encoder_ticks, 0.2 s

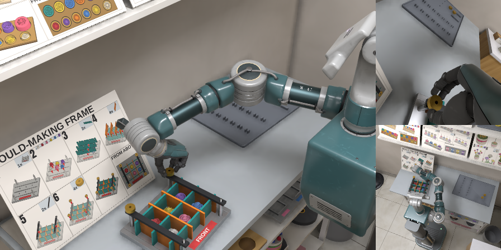R joints 95 -18 -103 59 93 -115 166, 494 153 95, 1 0 -100, -5 -100 0, 22, tips 15 28 124, 24 65 125, 6 65 126, -10 43 56, -22 42 51. Torso joints 671. Base. Camera -220 868 1034, 53 -59 -61, -75 -66 -1
3128,1846,871,2716,3105,734,3942,22,15,28,124,24,65,125,6,65,126,-10,43,56,-22,42,51,671,0,0,2048

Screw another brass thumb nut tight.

3128,1847,871,2715,3106,736,3939,24,16,27,123,24,66,125,6,67,125,-10,43,56,-21,41,51,671,0,0,2048
